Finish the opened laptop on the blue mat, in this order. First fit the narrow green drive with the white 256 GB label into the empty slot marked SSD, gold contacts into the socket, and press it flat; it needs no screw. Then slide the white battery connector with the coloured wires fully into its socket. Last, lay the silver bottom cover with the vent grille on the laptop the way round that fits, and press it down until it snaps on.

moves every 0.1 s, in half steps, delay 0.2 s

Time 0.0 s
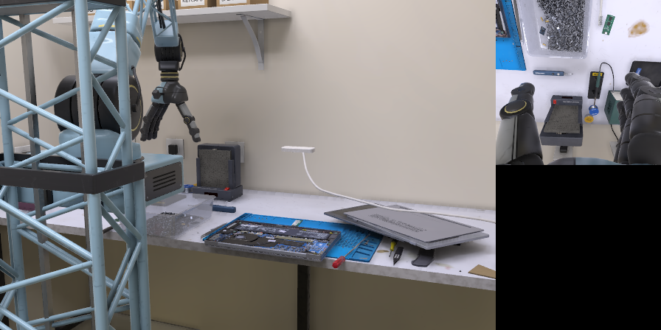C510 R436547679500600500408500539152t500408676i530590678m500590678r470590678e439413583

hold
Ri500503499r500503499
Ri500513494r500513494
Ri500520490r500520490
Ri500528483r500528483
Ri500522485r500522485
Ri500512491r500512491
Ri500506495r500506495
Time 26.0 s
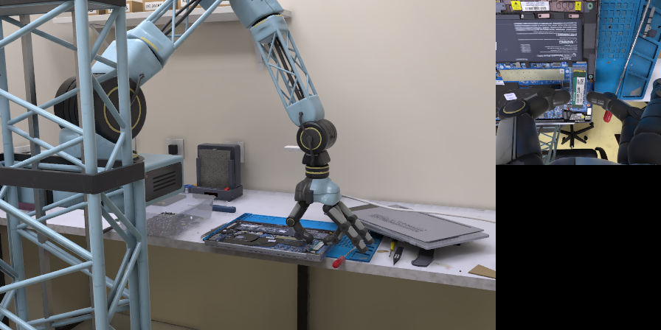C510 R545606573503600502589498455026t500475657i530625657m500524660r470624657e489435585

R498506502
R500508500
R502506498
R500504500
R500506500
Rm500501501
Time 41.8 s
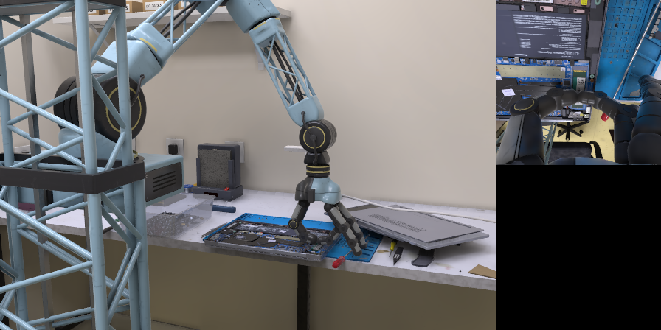C510 R545606572501600497592498460000t500488658i530609668m500508660r470609669e487437589

Rt500493500m500507500
hold
R500504500
R500506500
R500508500
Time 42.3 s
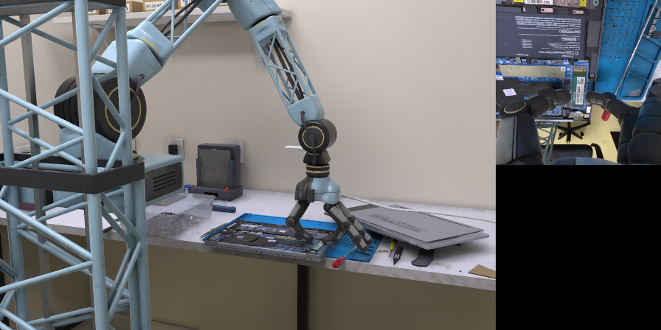C510 R545605572501600499591498459023t500476658i530624658m500522660r470624657e488436587

R500508500
R500508500
R500508500
hold
Rm500502502
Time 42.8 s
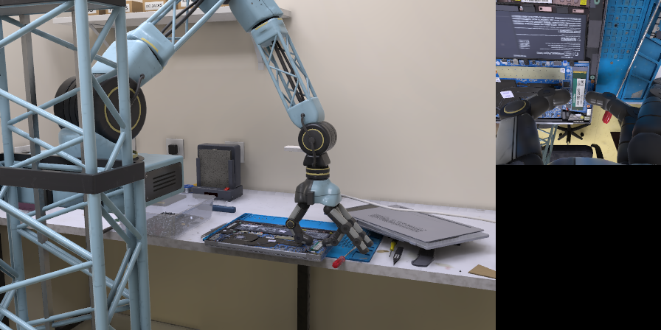C510 R545607572501600499591498459023t500475658i530623658m500521659r470625657e489437587

hold
Rm500503503
Rt500502500m500501502
Rt500505500m500497502
hold
Rt500504501m500497502
Rt500503500m500497501
Rt500503500m500500501
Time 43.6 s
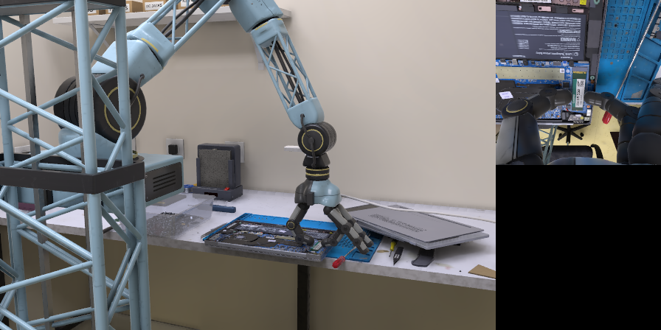C510 R545607572502600499591498459016t500479657i530623658m500518659r470625657e489437587

Rt500500499i500501499m500499500r500499501
Rt500501499i500497503m500496499r500496504
Ri500493506r500493506
Rt500502499i500492507r500492506
Ri500492506m500496499r500492506
Ri500494504r500492506
Ri500496503r500492505
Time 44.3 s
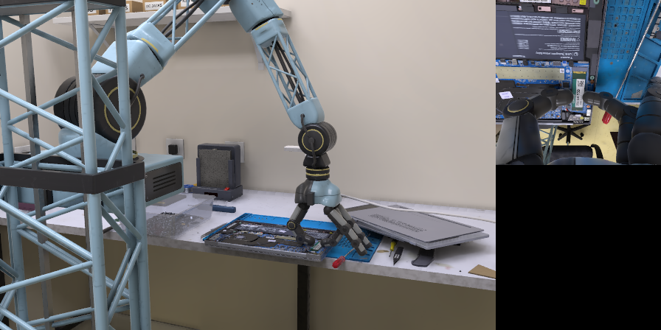C510 R545607572502600499591498459014t500480658i530618663m500517659r470618662e489437587

Ri500494504r500492505
R498502498r500492505
R498500498i500497502r500494504
R498498498i500498501r500494504
R498496500t500502499i500498501
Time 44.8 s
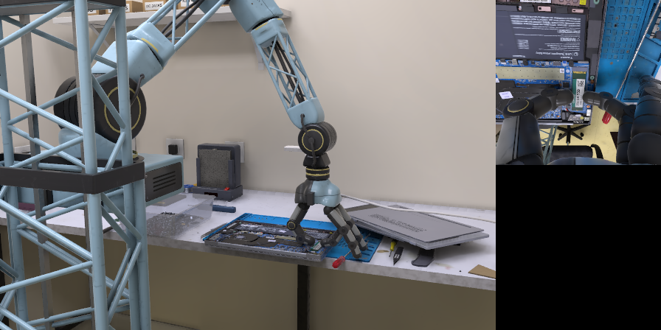C510 R545607572502600499591498459014t500480658i530608670m500517659r470607670e489437587

R498494500m500495498r500497502
R500494500t500502499i500498501
Rt500502500i500498501r500499500
Rt500500501i500520485m500501502r500524483
Rt500503501i500520485m500498502
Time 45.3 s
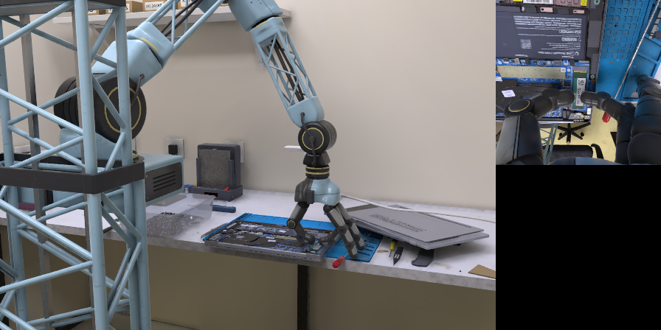C510 R545606572501600499591498459007t500482656i530605671m500513658r470600674e488436587

Rt500504501
Rt500505501m500496501
Rt500505500m500495500
Rt500504500m500496500
R500498500t500498500m500503500
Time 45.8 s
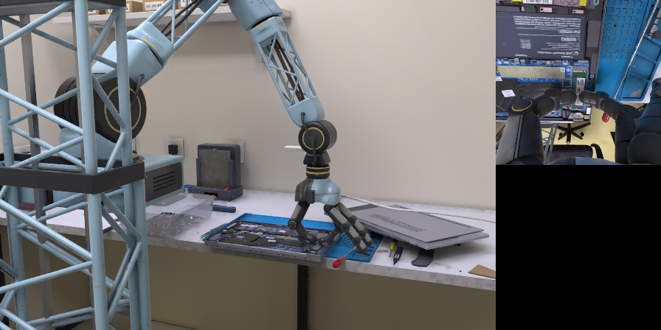C510 R545606572501600499591498459001t500486658i530624658m500510660r470624658e488436587

R498490500t500494500m500508500
R494480501500498500500t500490501m500511500
R484466510500490500500t500491500m500509500
R473458518502480502500
R464458522502472502500
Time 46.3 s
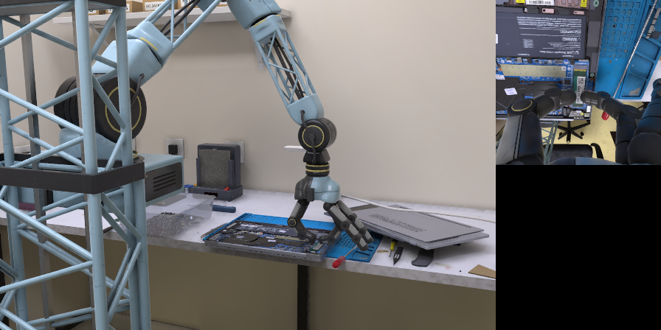C510 R545605572501600499591498459005t500485658i530624657m500513660r470624657e487435587

R462464521502468502500
R468472520502472502500
R477480515502482502500
R487490507500492502500
R497498503
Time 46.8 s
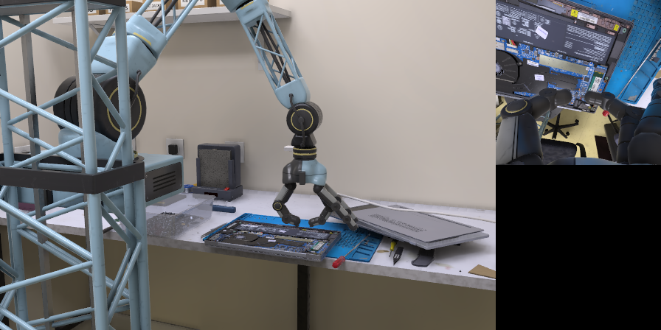C510 R536594578501600501598499482019t500477658i530624657m500520660r470624657e478425582

hold
R500500500500500500500
hold
Rm500501500
Rt500492508i500496504m500508507r500496504
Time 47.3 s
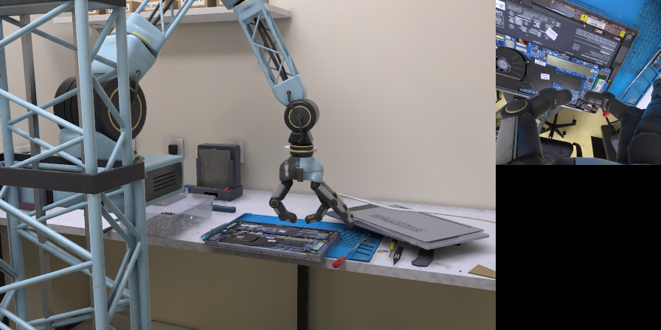C510 R535593579500600502599500486020t500477658i530624657m500520660r470624657e476423581

Rt500473518i500485511m500530518r500485511
Rt500449520i500474517m500547519r500474517
Rt500443511i500474515m500554510r500472516
Rt500457502i500480510r500480510
Rm500519498
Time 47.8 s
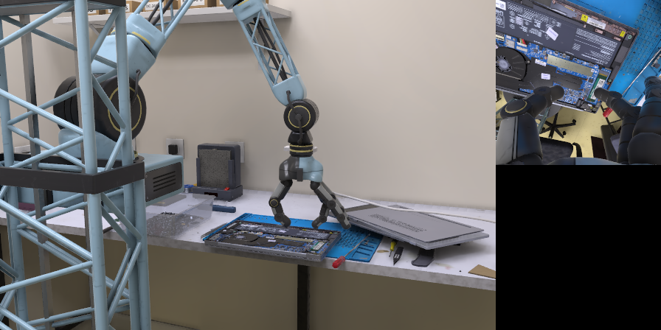C510 R535593579500600502599500486052t500463671i530616664m500539674r470615664e476423581

Rt500487497i500495503m500511498
hold
R500500502500498500500t500499499i500496501m500500499r500497501
R495500507500492500500t500505500i500493501m500493500r500493501
R487500515500484500500t500509500i500490500m500490500r500490501
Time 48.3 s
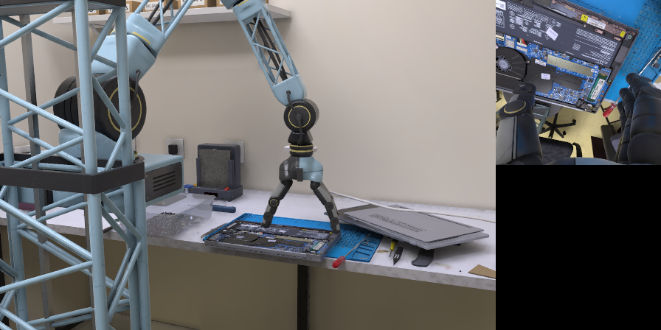C510 R535593579500600502599500486152t500408676i530592678m500589678r470591677e476423581

R479498525500476500500t500510499i500490499m500490499r500489500
R475498534498470502500t500509499i500490499m500490499r500490499
R472498537498466502500t500508499i500490499m500490499r500490499
R472500537498464502500t500507500i500490500m500495500r500490500
R471498535498464500500t500507500i500495500m500495500r500495500e478500513
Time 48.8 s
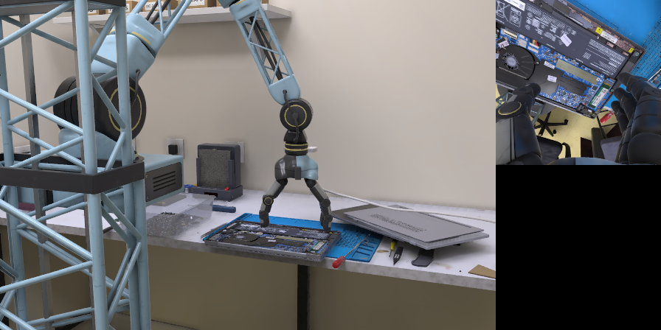C510 R531593584499600501600501503132t500420676i530577678m500575678r470577678e474423582

R472500537498466500500t500507499i500495500m500496500r500495500e476500514
R472500537498466502500t500499500i500497500m500497500r500498500e482500510
R475500536500466502500t500507502i500491501m500492501r500492501e485500507
R479502535500464502500t500499500i500499500m500499500r500499500
R480504537500464500500t500504499
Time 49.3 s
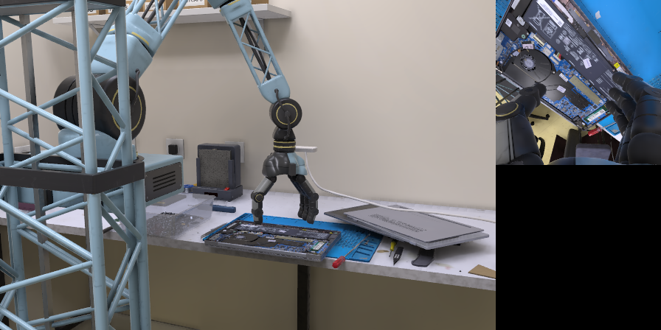C510 R524593593498600499595502532115t500429676i530567678m500567678r470567678e469422585

R482504539500466500500t500505500i500499500m500499500r500498500
R484506538500466500500t500502499i500501500m500501500r500501500
R488508540502466500500i500501500
R493510541502466500500
R492510539502466500500
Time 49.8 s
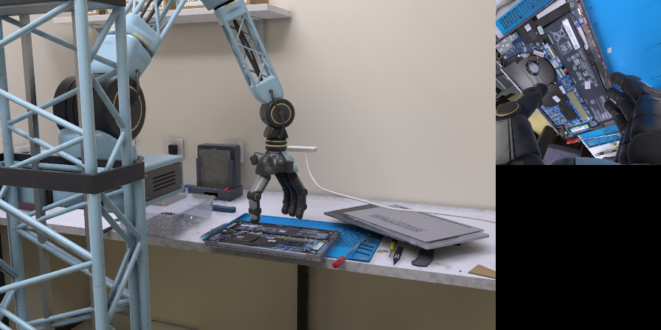C510 R518594604498600498577503563108t500433676i530564678m500564678r470564678e466423587

R492512539502464500500
R495510540503464497500
R494510538502468498500
R494508530502474500500
R497508521502480500500
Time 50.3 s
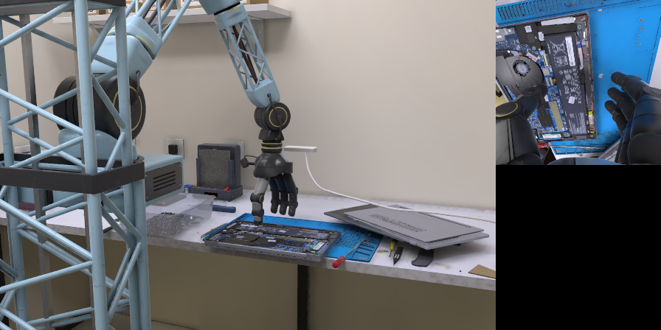C510 R516597615499600499552501585110t500432676i530565678m500565678r470565678e467426589

R500504510502490500500
R499500504
hold
hold
R500512498
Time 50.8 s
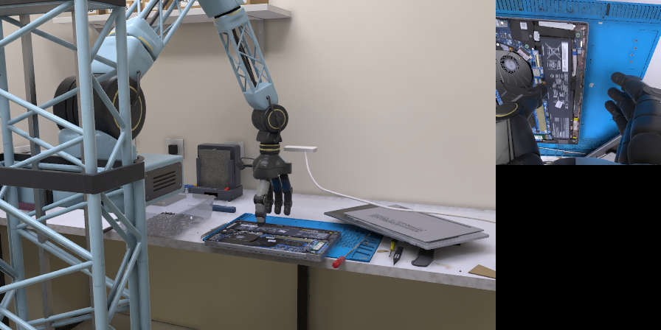C510 R516598620500600500539500592110t500432676i530565678m500565678r470565678e468427591

R499524496
R500526498
R500518498
R500508500
hold
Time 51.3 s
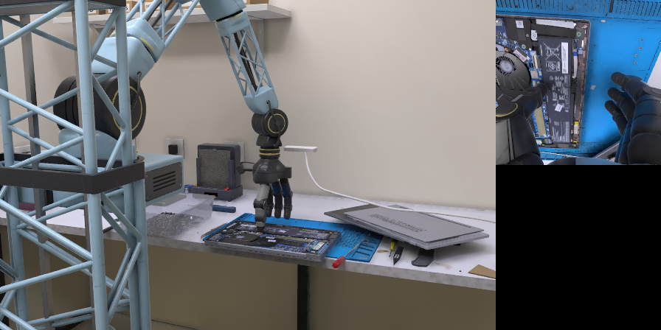C510 R516602619500600500539500592110t500432676i530565678m500565678r470565678e470429592

R500502500
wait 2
R500504500t500501501
hold
R500506500
hold
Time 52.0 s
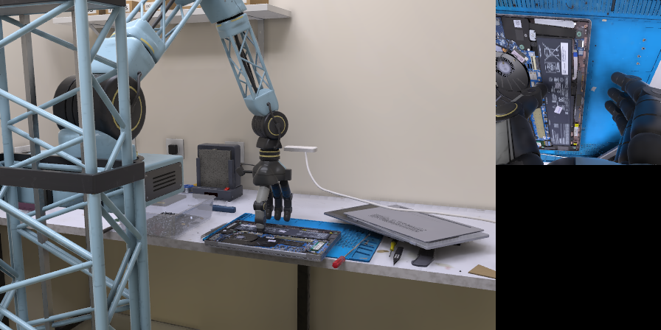C510 R516603619500600499539501592110t500432676i530565678m500565678r470565678e470430592

hold
R500504498
R499504494
R496504493
R496506491
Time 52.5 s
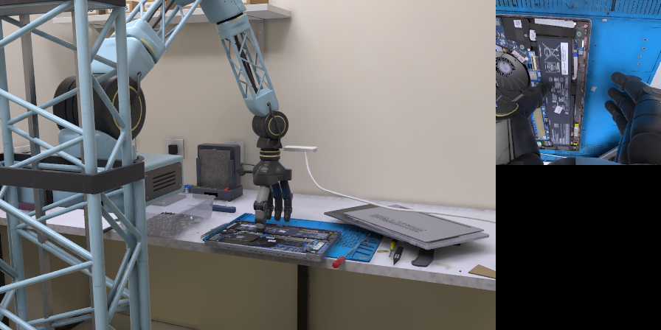C510 R516603619500600499540501592109t500432676i530565678m500565678r470565678e470431593

R495506489
R495506489t500498500
R495506489t500497500
R496506491
Rt500494499
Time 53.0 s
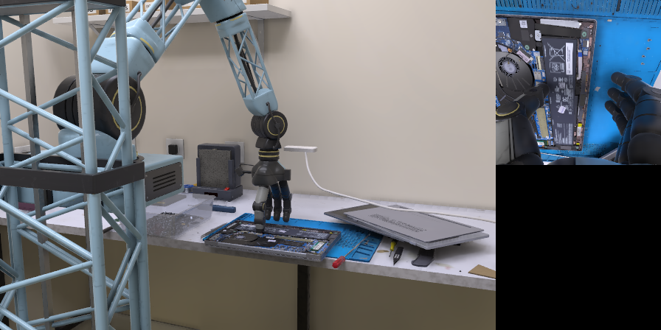C510 R515603617500600499539501592106t500436676i530565678m500565678r470565678e470430592

Rt500493499
Rt500492499
Rt500491499
Rt500490499
R500504498t500489499
R500500500t500488499
R500494502
R500486500t500489499
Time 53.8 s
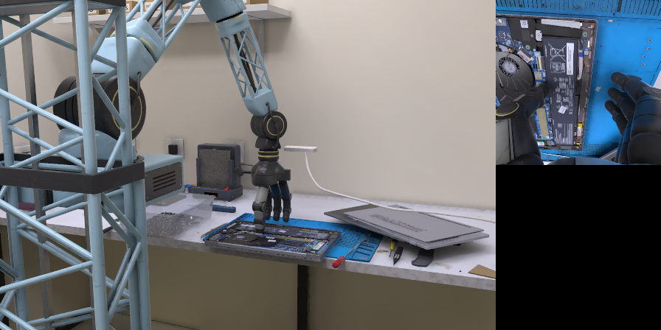C510 R515603617500600499539501592106t500435676i530565678m500565678r470565678e470429592

R502474500t500497499e484484491
R500468500t500504500
R500476502t500506501
hold
hold
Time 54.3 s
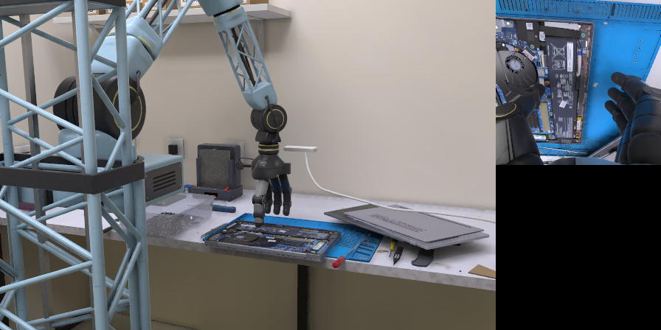C510 R515597617500600500539500592113t500428675i530565678m500565678r470565678e468426590

hold
Rt500501500
R500494500e500494500
R500484500e500482500
R498470500e500470500
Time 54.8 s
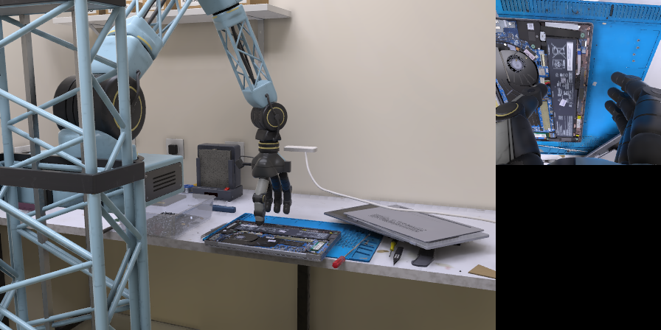C510 R515597618500600500539500592110t500432676i530565678m500565678r470565678e467426589

R500460500e500460498
R500450500e495454497
R500446498e495452495
R500452500e498454498
R500458500e500458502
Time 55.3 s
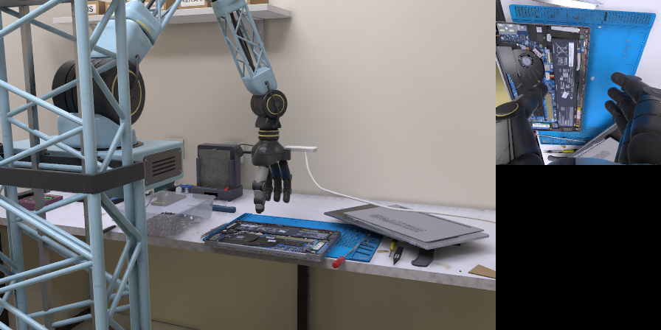C510 R515586618500600500539500592110t500432676i530565678m500565678r470565678e467417589

R500460500e500458502
R500458500e500458500
R500456500e500458500
R500456500e500458500
R500458500e500458500
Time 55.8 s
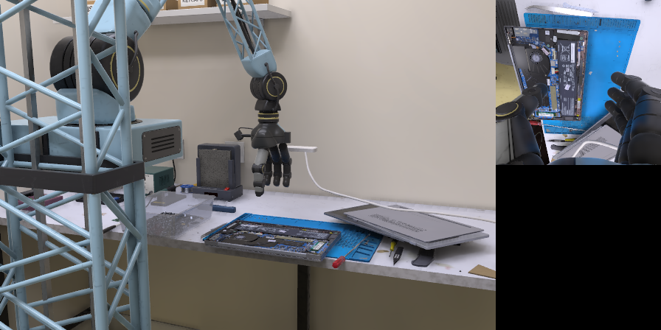C510 R515575618500600500539500592110t500432676i530565678m500565678r470565678e466405588

R500460500e502460500
R500462500e502460502
R500458500e500458502
R500458500e500458502
R500458500e500458500
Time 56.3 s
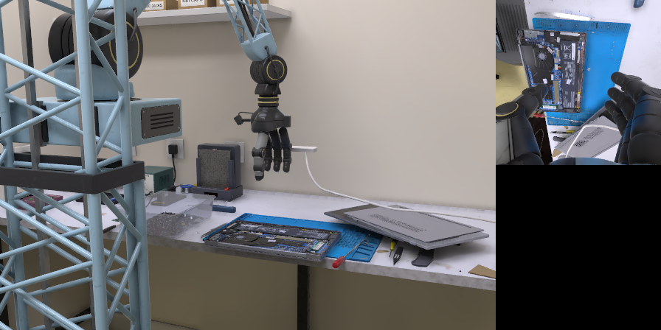C510 R515564618500600500539500592110t500432676i530565678m500565678r470565678e466394588

R500464500e502462502
R500472500e507468505
R500486500e505482505
hold
hold
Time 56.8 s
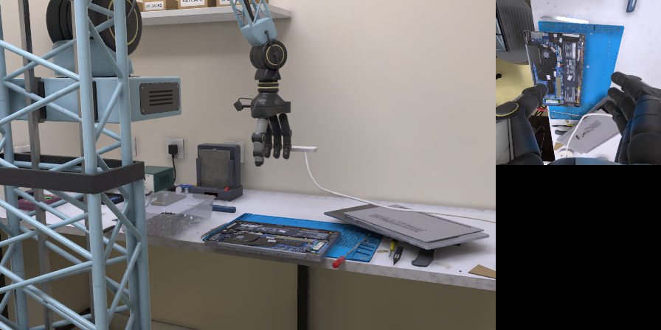C510 R515554618500600500539500592110t500432676i530565678m500565678r470565678e467384589

hold
hold
R503498497m500501500
R519498485500502500500t500496500i500504500m500504500r500504500
R538496469500506500500t500493500i500508500m500508500r500508500
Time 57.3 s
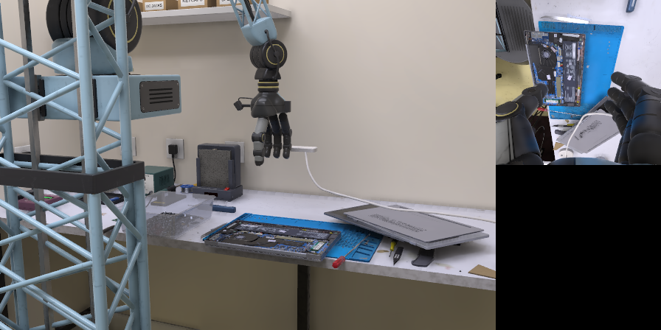C510 R515554618500600500539500592110t500432676i530565678m500565678r470565678e467383589

R561494451500512500500t500490500i500510500m500510500r500510500
R579494441500518500500t500489500i500511500m500511500r500511500
R594498444500520500500t500486500i500511500m500511500r500511500
R600502455500520500500t500490501i500511500m500510500r500511500
R606506468500522500500t500490500i500510500m500510500r500511500e552530496
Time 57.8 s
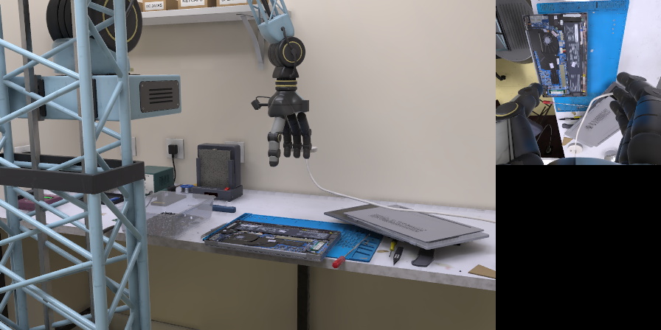C510 R529553607500600500548500587133t500421676i530577678m500577678r470578679e475383585

R608506480500522500500t500495500i500507500m500507500e548536505
R609508485500522500500t500495499i500504500m500504500
R610510487500522498500
R609512492500522498500
R608514498500522500500
